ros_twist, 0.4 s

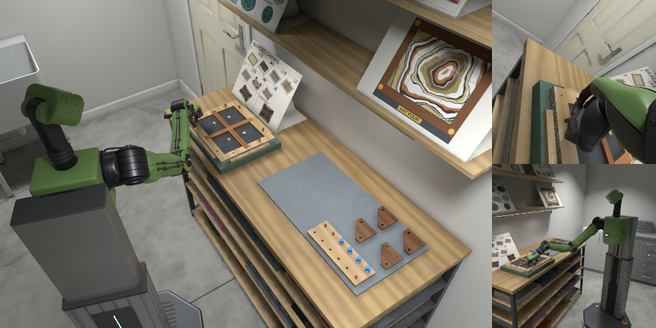R 673 -406 69, 2 -25 -97, 96 -28 9, 0, tips 20 35 106, 20 53 108, 6 45 63, -10 43 56. Base. Camera -908 -363 1294, 71 -12 -70, -22 -97 -6

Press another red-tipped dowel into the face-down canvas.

twist: {linear: {x: -0.001, y: 0.000, z: -0.021}, angular: {x: 0.00, y: 0.00, z: 0.00}}
gripper: {position: 0.000}
thumb: {thumb_x: 0.000, thumb_y: 0.021, thumb_z: -0.013}
index: {index_x: 0.002, index_y: -0.015, index_z: -0.011}
middle: {middle_x: 0.000, middle_y: 0.000, middle_z: 0.000}
ring: {ring_x: 0.000, ring_y: 0.001, ring_z: -0.003}
cmd_vel: {linear: {x: 0.000, y: 0.000}, angular: {z: 0.000}}
